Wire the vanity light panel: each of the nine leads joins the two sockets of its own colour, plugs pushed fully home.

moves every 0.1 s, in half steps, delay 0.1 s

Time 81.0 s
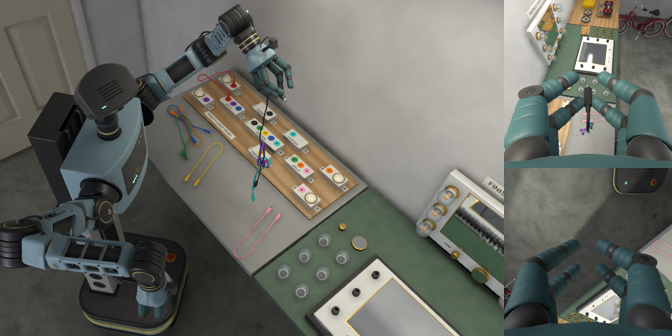C552 R462780358500600500515500599020t519482631i519518631m481518631r481482631e389739375 L535721490562558447435500424022t519519631i519481631m481489630r481512629e481749563

L500498508
hold
hold
hold
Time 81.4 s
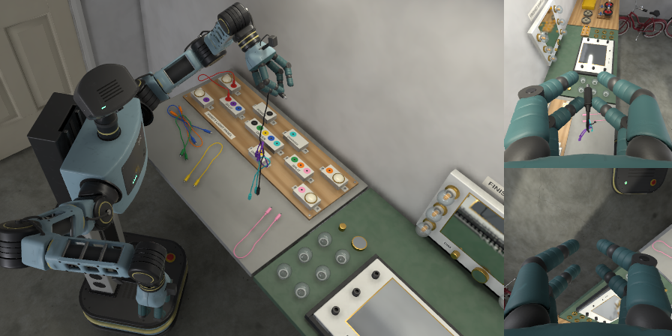C552 R463780359500600500515500599020t519482631i519518631m481518631r481482631e389739375 L535720490562557447435500424022t519519631i519481631m481489630r481512629e481749563

hold
hold
hold
hold
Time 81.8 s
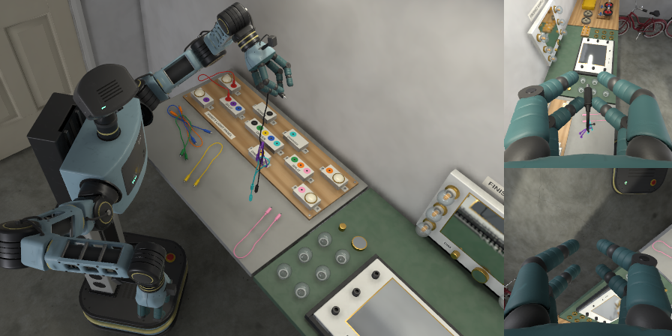C552 R462780358500600500515500599020t519482631i519518631m481518631r481482631e389739375 L535720490562557447435500424022t519519631i519481631m481489630r481512629e481749563

hold
hold
hold
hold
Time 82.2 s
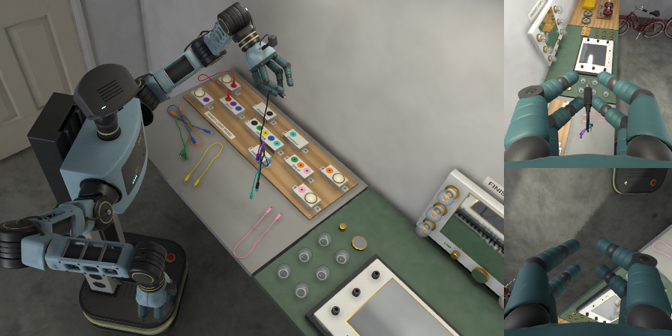C552 R462780358500600500515500599020t519482631i519518631m481518631r481482631e389739375 L535720490562557447435500424022t519519631i519481631m481489630r481512629e481749563

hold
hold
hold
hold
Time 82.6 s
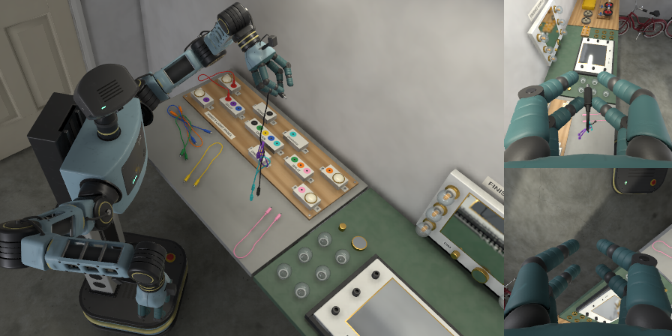C552 R462780358500600500515500599020t519482631i519518631m481518631r481482631e389739375 L535720490562557447435500424022t519519631i519481631m481489630r481512629e481749563

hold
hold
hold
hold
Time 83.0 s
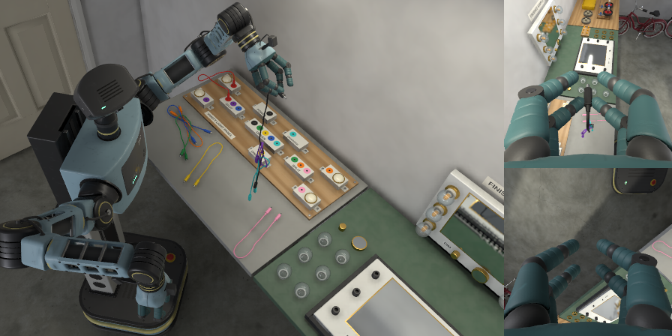C552 R462780358500600500515500599020t519482631i519518631m481518631r481482631e389739375 L535720490562557447435500424022t519519631i519481631m481489630r481512629e481749563

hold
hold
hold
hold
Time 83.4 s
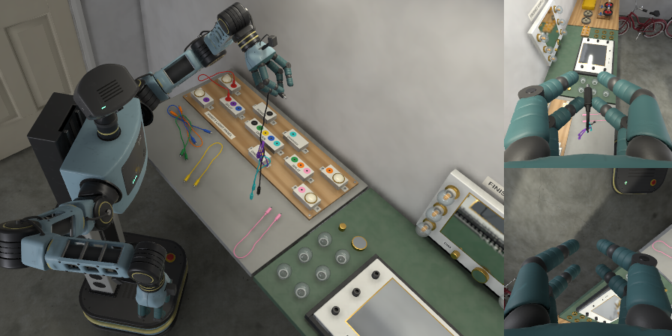C552 R462780358500600500515500599020t519482631i519518631m481518631r481482631e389739375 L535720490562557447435500424022t519519631i519481631m481489630r481512629e481749563

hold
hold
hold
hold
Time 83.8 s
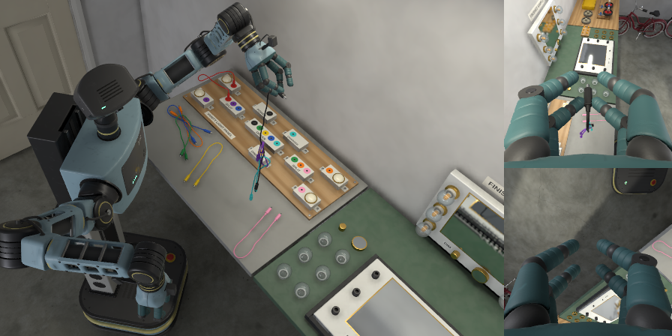C552 R462780358500600500515500599020t519482631i519518631m481518631r481482631e389739375 L535720490562557447435500424022t519519631i519481631m481489630r481512629e481749563

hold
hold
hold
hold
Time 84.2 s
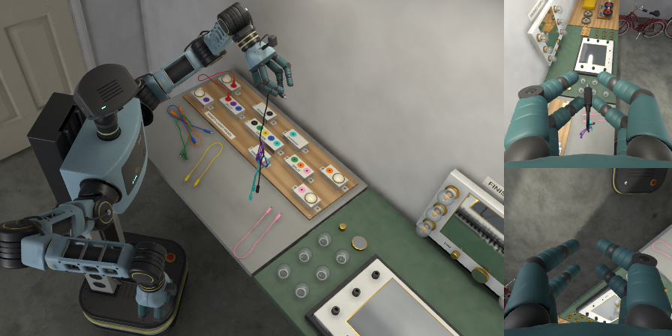C552 R462780358500600500515500599020t519482631i519518631m481518631r481482631e389739375 L535720490562557447435500424022t519519631i519481631m481489630r481512629e481749563

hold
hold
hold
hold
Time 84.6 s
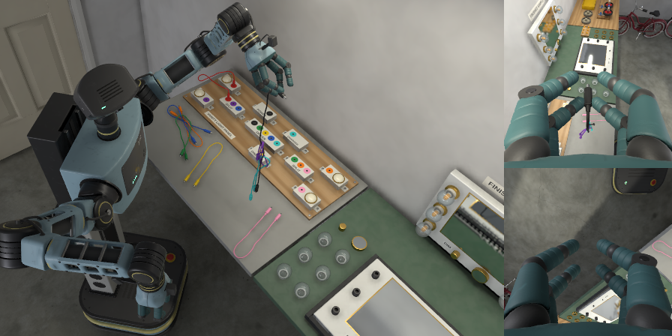C552 R462780358500600500515500599020t519482631i519518631m481518631r481482631e389739375 L535720490562557447435500424022t519519631i519481631m481489630r481512629e481749563

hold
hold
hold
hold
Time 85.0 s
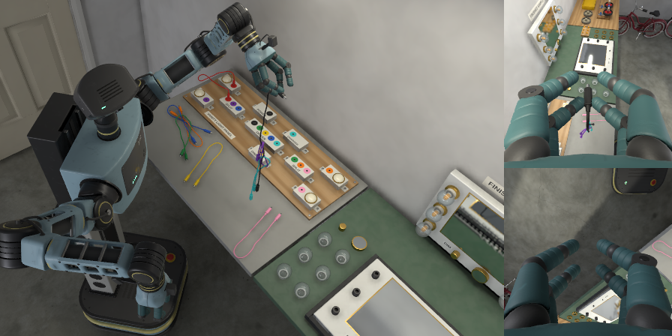C552 R462780358500600500515500599020t519482631i519518631m481518631r481482631e389739375 L535720490562557447435500424022t519519631i519481631m481489630r481512629e481749563

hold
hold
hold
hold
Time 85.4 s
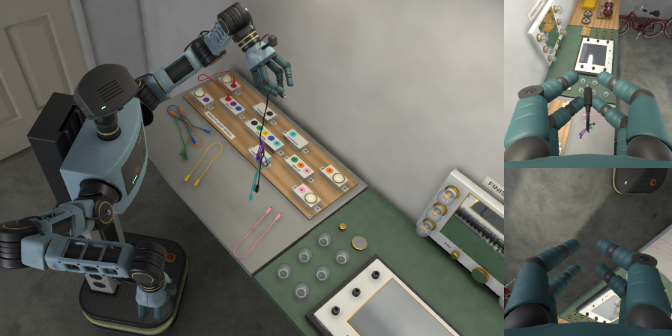C552 R462780358500600500515500599020t519482631i519518631m481518631r481482631e389739375 L535720490562557447435500424022t519519631i519481631m481489630r481512629e481749563

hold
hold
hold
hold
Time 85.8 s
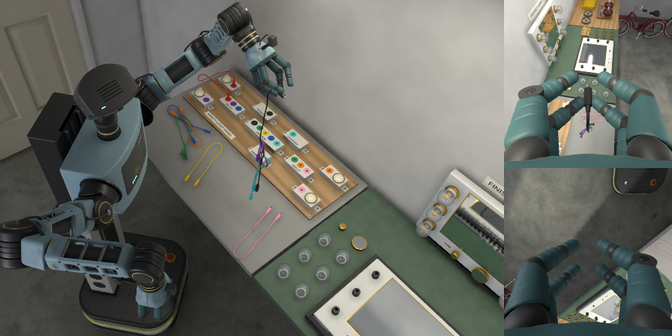C552 R462780358500600500515500599020t519482631i519518631m481518631r481482631e389739375 L535720490562557447435500424022t519519631i519481631m481489630r481512629e481749563

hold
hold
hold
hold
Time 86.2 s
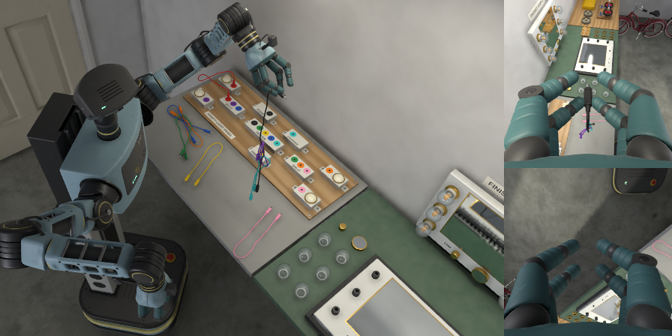C552 R462780358500600500515500599020t519482631i519518631m481518631r481482631e389739375 L535720490562557447435500424022t519519631i519481631m481489630r481512629e481749563

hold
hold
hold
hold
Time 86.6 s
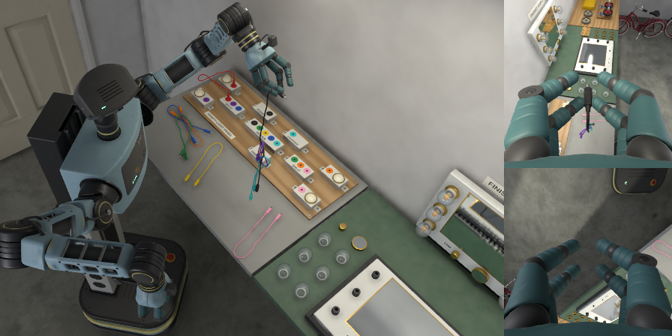C552 R462780358500600500515500599020t519482631i519518631m481518631r481482631e389739375 L535720490562557447435500424022t519519631i519481631m481489630r481512629e481749563

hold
L492504508502502502500
L484512514504506506500
L472526526510514510500
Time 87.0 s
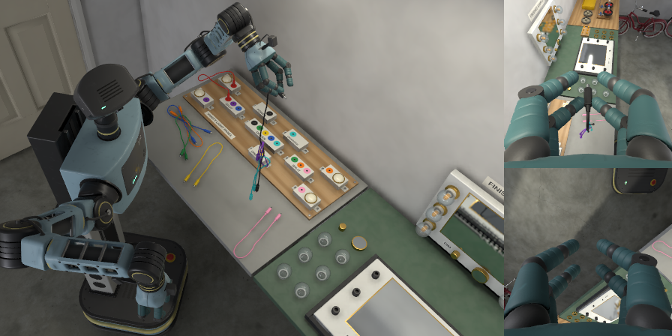C552 R462780358500600500515500599020t519482631i519518631m481518631r481482631e389739375 L535720490562557447435500424022t519519631i519481631m481489630r481512629e481749563

L458538536514520516500
L449550547520526520500
L439558551522528522500
L435564553526530522500
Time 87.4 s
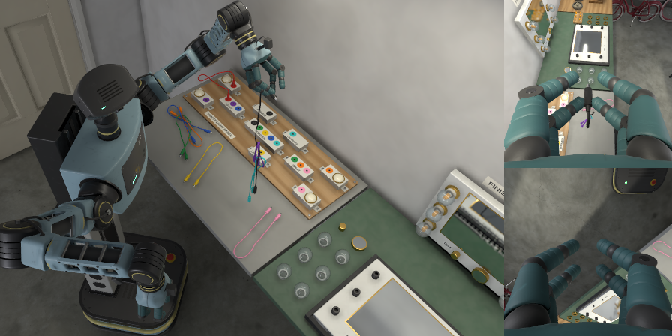C552 R462780358500600500515500599020t519482631i519518631m481518631r481482631e389739375 L528728496550567445426500433022t519519631i519481631m481489630r481512629e481753568

L431566555526532520500
L429570559526534518500e487528544
L427572561524536516500e475528558
L425576563520536512500e467534566
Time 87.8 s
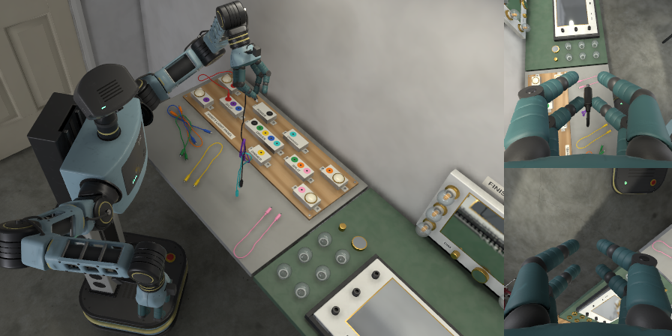C552 R462780358500600500515500599020t519482631i519518631m481518631r481482631e389739375 L517738504534578448416501446022t519519631i519481631m481489630r481512630e480757574

L423578565514538510500e461546572
L421580565508538506500
L421582567502538504500
L423582567496538500500
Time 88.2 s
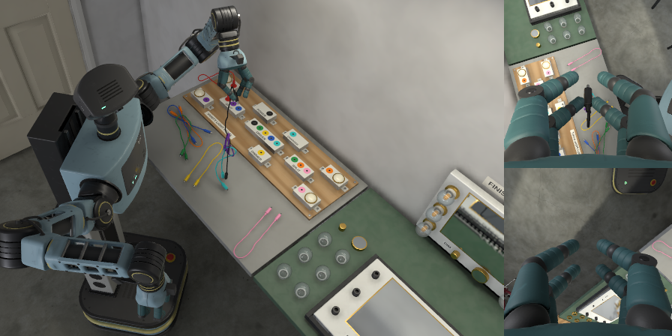C552 R462780358500600500515500599020t519482631i519518631m481518631r481482631e389740375 L504752514520584449406501465022t519519631i519481631m481489630r481512629e473764586

L423584567490538500500
L425584569486538500500
L425584569484538500500
L425584567482538500500
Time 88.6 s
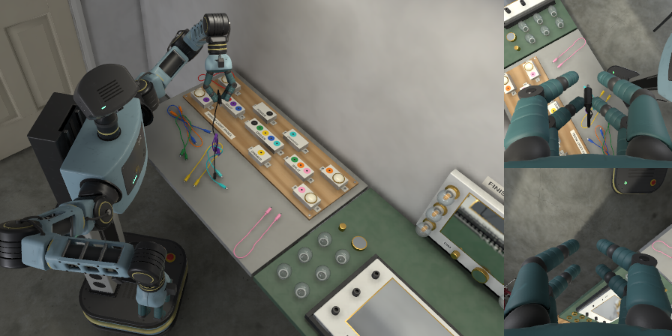C552 R463780359500600500515500599020t519482631i519518631m481518631r481482631e389740375 L491766526508581442401501486022t519519631i519481631m481489630r481512630e456776601

L427584567480538502500
L429586565482538502500e346514514
L431588563482538504500
L433592561484538504500
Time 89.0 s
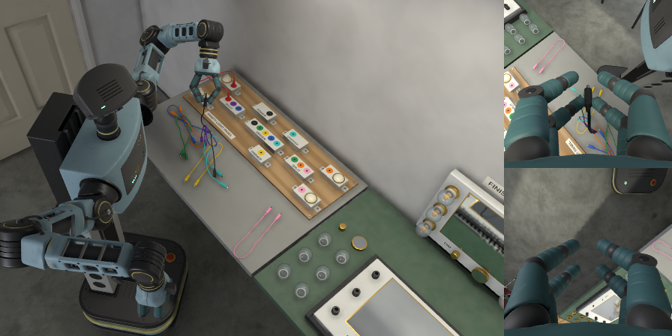C552 R462780359500600500515500599020t519482631i519518631m481518631r481482631e389739374 L479781537495574433400500508022t519519631i519481631m481489630r481512629e427780608

L437594561486538504500
L439596559488538504500
L441598557490538504500
L443602555490538504500
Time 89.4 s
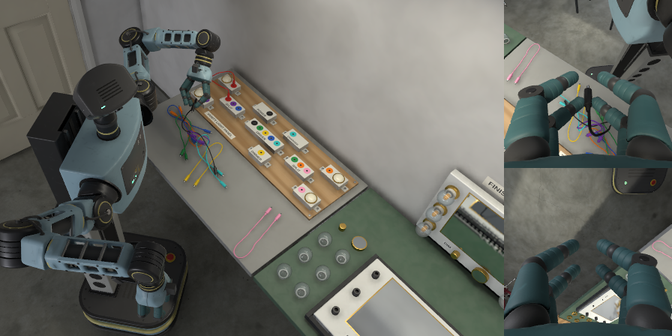C552 R462780359500600500515500599020t519482631i519518631m481518631r481482631e389739374 L468797547478567429405500530022t519519631i519481631m481489630r481512630e409782606

L445604553492538504500
L445604551494538504500
L447604551496538504500
L449606549496536506500
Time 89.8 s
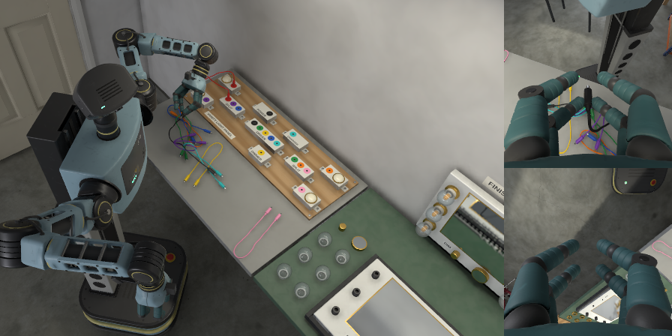C552 R462780359500600500515500599020t519482631i519518631m481518631r481482631e389739374 L456816557459561432415501552022t519519631i519481631m481489630r481512629e403782604

L451608549496536506500
L453612547494534508500
L456612542492534508500
L464614536492530510500e556514515
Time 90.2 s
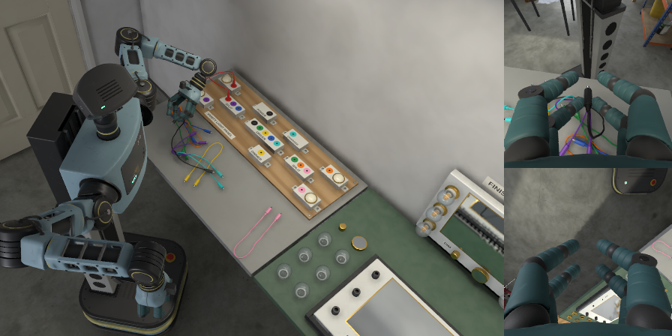C552 R462780359500600500515500599020t519482631i519518631m481518631r481482631e389739374 L448835565443556440427500569022t519519631i519481631m481489630r481512629e408781606

L472612528492528510500
L480606522492522512500
L486596516492518512500
L492584512492514512500
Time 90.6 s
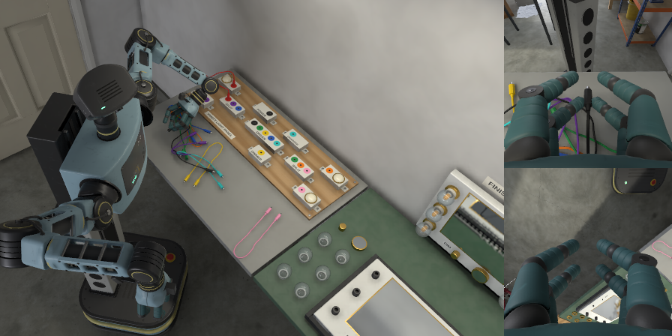C552 R462780359500600500515500599020t519482631i519518631m481518631r481482631e389740375 L443854570431548446439500579022t519519631i519481631m481489630r481512629e421784608

L496572506492510510500
L500560502494508510500
L500548500496506508500
L500532500
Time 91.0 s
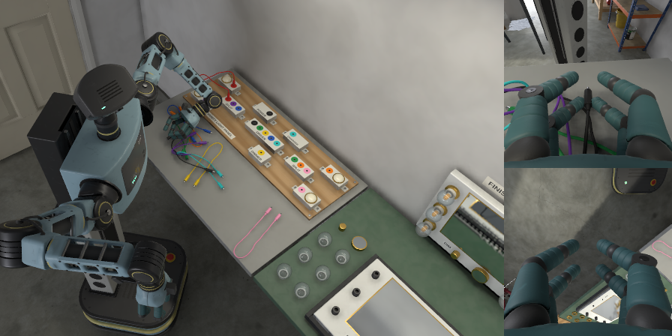C552 R462780359500600500515500599020t519482631i519518631m481518631r481482631e389740375 L442865571425540448443500582022t519519631i519481631m481489630r481512629e432787608

L500520502498502502500
L500510500
L498504500
hold
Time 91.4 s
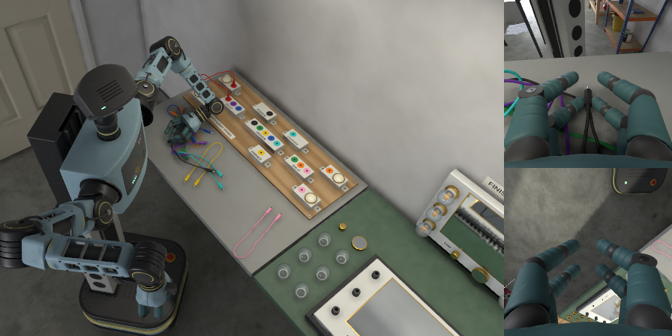C552 R462780359500600500515500599020t519482631i519518631m481518631r481482631e389740375 L443870572423537449445500583022t519519631i519481631m481489630r481512629e439789607

hold
hold
hold
hold
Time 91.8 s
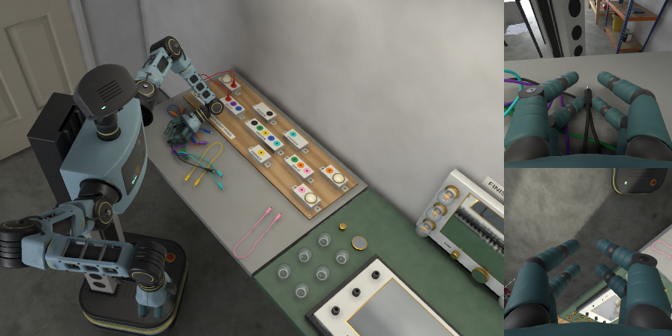C552 R462780359500600500515500599020t519482631i519518631m481518631r481482631e389740375 L442870572423537449445500583022t519519631i519481631m481489630r481512629e438789607

L500500498
hold
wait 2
Lt500502500i500498500m500495501r500505501
Lm500487502r500512502
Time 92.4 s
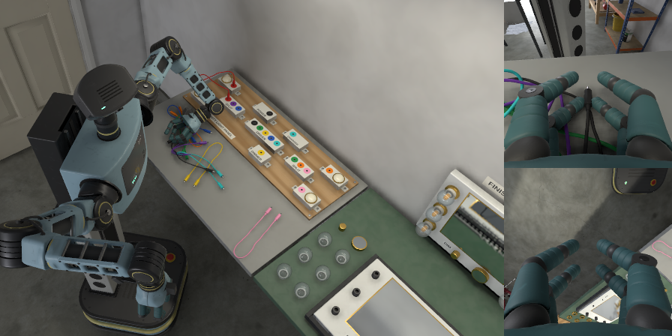C552 R462780359500600500515500599020t519482631i519518631m481518631r481482631e389740375 L443870571423537449445500583022t519519631i519481631m481489630r481512630e439789607

L498498500t500502500m500485502r500514502
Lm500489501r500510501
Lm500497500r500502500
Lm500502500
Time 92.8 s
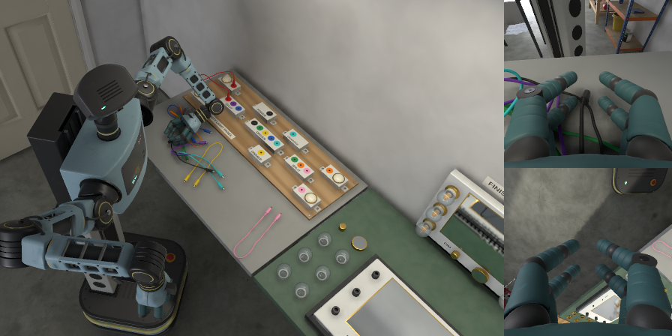C552 R462780359500600500515500599020t519482631i519518631m481518631r481482631e389740375 L443870571423537449445500583026t519521631i519479631m481476631r481524631e438789607

L498498500
L498494500r500498500
L498486500
L498474500
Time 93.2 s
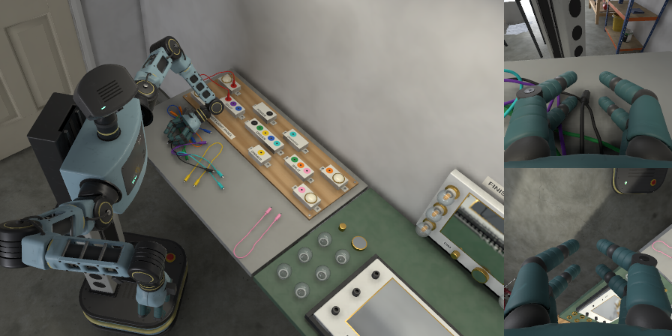C552 R462780359500600500515500599020t519482631i519518631m481518631r481482631e389740375 L443869571423537449445500583026t519521631i519479631m481478631r481522631e438789607

L498464500
L498456500
L498456500
L500462500
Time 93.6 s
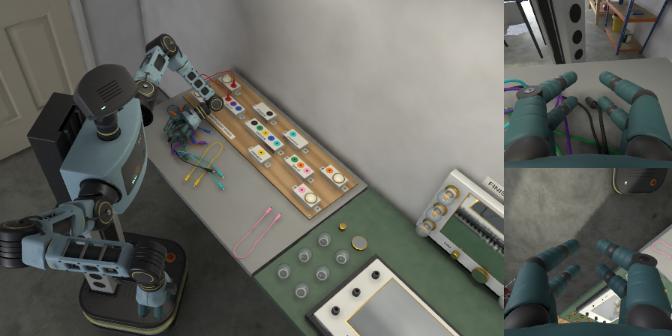C552 R462780359500600500515500599020t519482631i519518631m481518631r481482631e389740375 L443864571423538449445500583026t519521631i519479631m481479631r481521631e434787608

L500472500
L498484500
hold
hold
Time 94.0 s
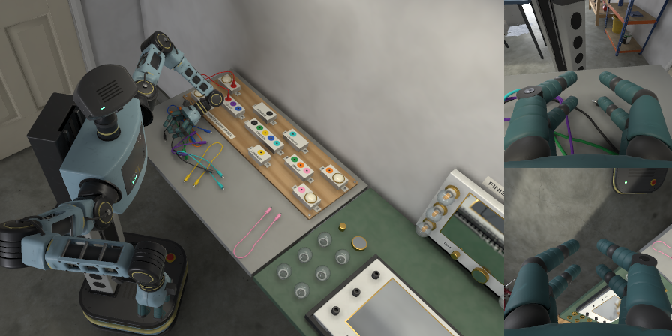C552 R462780359500600500515500599020t519482631i519518631m481518631r481482631e389740375 L443859571423538449445500583026t519521631i519479631m481479631r481521631e430786608

hold
hold
hold
hold
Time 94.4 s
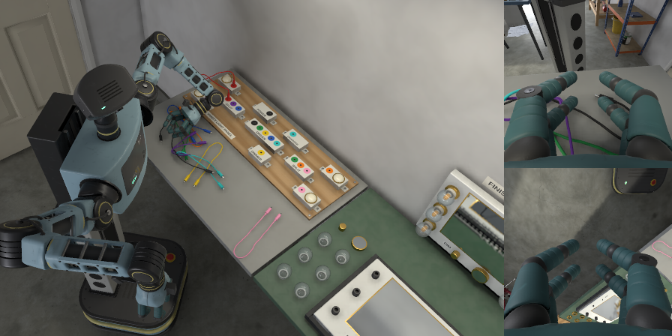C552 R462780359500600500515500599020t519482631i519518631m481518631r481482631e389740375 L443859571423537449445500583026t519521631i519479631m481479631r481521631e430786608

L500488500t500499500i500501500m500501500r500499500
L500472500t500494498i500510497m500510497r500491497
L500444498t500497500i500503500m500503500r500497500
L500422494500498500500t500492497i500512496m500512496r500488496
